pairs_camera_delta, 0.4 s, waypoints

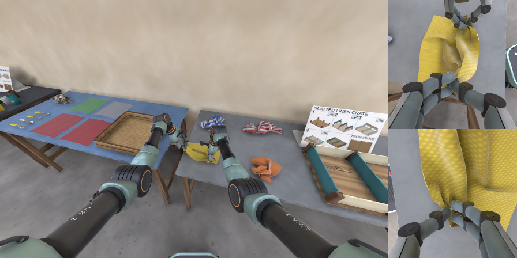R 103 183 820, -9 72 68, 21 -66 72, 0, tips 0 -10 146, 12 5 147, -12 6 147. L -54 100 807, 46 61 65, -17 78 -60, 0, tips 0 5 142, 12 -4 144, -12 -5 145. Base. Head 0 42. Camera 741, 0 -74 -67

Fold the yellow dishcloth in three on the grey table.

R: position x=+9 y=-9 z=-13 rotation rx=+0.4 ry=-1.7 rz=+2.0 thumb thumb_x=+0 thumb_y=+30 thumb_z=-19 index index_x=+0 index_y=-24 index_z=-14 middle middle_x=+0 middle_y=-25 middle_z=-14 | L: position x=+0 y=+0 z=+0 thumb thumb_x=+0 thumb_y=-21 thumb_z=-13 index index_x=+0 index_y=+15 index_z=-8 middle middle_x=+0 middle_y=+18 middle_z=-9 | base forward=+0 left=+0 turn_left=+0.0
